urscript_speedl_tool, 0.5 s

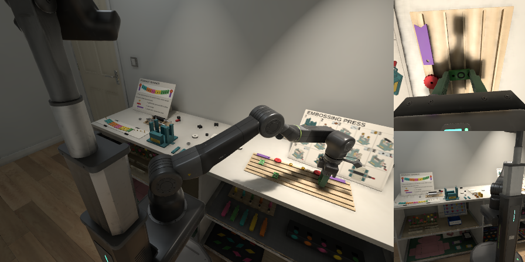R 616 627 640, 0 100 0, -48 0 -88, 45. Base. Camera 654, 1 49 87, 100 -1 0

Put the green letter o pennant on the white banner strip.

speedl(in_tool([0.001, 0.000, -0.051, 0.00, 0.00, 0.00]), a=5)
rq_move(174)
set_base([0.000, 0.000, 0.000])
